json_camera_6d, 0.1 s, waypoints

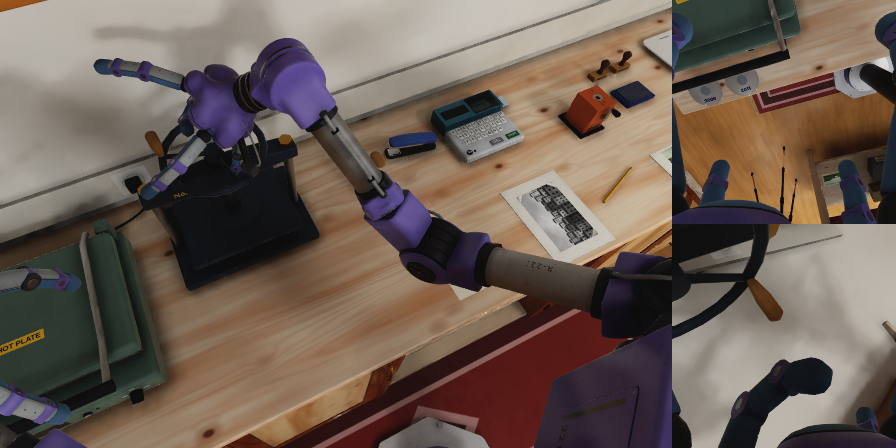R -292 -170 775, -85 16 51, -52 -47 -71, 195, tips 0 -143 157, 140 0 161, 0 140 161, 26 0 113. L -405 156 524, 2 43 90, 58 -74 34, 195, tips 0 110 179, 110 0 179, 0 -110 179, -110 0 179. Camera 979, 0 -51 -86
{"right": {"position": [-0.292, -0.170, 0.775], "rotation": [-0.123, 0.866, -0.485, -0.518, -0.473, -0.713], "gripper": 0.195, "thumb": [0.000, -0.143, 0.157], "index": [0.140, 0.000, 0.161], "middle": [0.000, 0.140, 0.161], "ring": [0.026, 0.000, 0.113]}, "left": {"position": [-0.405, 0.156, 0.524], "rotation": [-0.817, -0.511, 0.266, 0.576, -0.743, 0.341], "gripper": 0.195, "thumb": [0.000, 0.110, 0.179], "index": [0.110, 0.000, 0.179], "middle": [0.000, -0.110, 0.179], "ring": [-0.110, 0.000, 0.179]}}

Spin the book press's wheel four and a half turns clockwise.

{"right": {"position": [-0.322, -0.157, 0.766], "rotation": [-0.136, 0.855, -0.500, -0.520, -0.491, -0.699], "gripper": 0.195, "thumb": [0.000, -0.132, 0.163], "index": [0.140, 0.000, 0.161], "middle": [0.000, 0.139, 0.162], "ring": [0.025, 0.000, 0.114]}, "left": {"position": [-0.406, 0.156, 0.525], "rotation": [-0.813, -0.515, 0.272, 0.582, -0.741, 0.336], "gripper": 0.195, "thumb": [0.000, 0.110, 0.179], "index": [0.110, 0.000, 0.179], "middle": [0.000, -0.110, 0.179], "ring": [-0.110, 0.000, 0.179]}}
